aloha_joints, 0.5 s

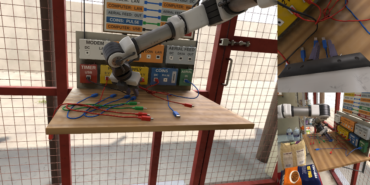R joints 49 92 -117 103 -129 92 134, 766 -155 35, 23 -66 -72, -94 -33 -1, 28. Torso joints 686. Base. Camera 254 361 231, 65 -71 -26, -72 -69 7
[0.849, 1.599, -2.046, 1.795, -2.258, 1.607, 2.335, 0.25, 0.686, 0.000, 0.000, 0.000]

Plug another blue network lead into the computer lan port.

[0.850, 1.568, -2.082, 1.758, -2.300, 1.562, 2.326, 0.25, 0.686, 0.000, 0.000, 0.000]
